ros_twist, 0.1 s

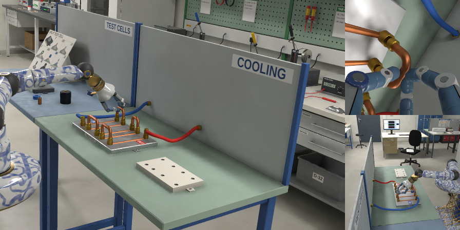R 644 419 93, 70 14 -70, 70 8 71, 6, tips 0 -13 145, 9 8 143, -1 8 145. Base. Camera -18 -1447 679, 43 86 -29, 90 -42 8

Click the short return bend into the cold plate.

twist: {linear: {x: 0.002, y: 0.001, z: -0.011}, angular: {x: 0.00, y: 0.00, z: 0.00}}
gripper: {position: 0.030}
thumb: {thumb_x: 0.000, thumb_y: 0.000, thumb_z: 0.000}
index: {index_x: 0.000, index_y: 0.000, index_z: 0.000}
middle: {middle_x: 0.000, middle_y: 0.000, middle_z: 0.000}
cmd_vel: {linear: {x: 0.000, y: 0.000}, angular: {z: 0.00}}
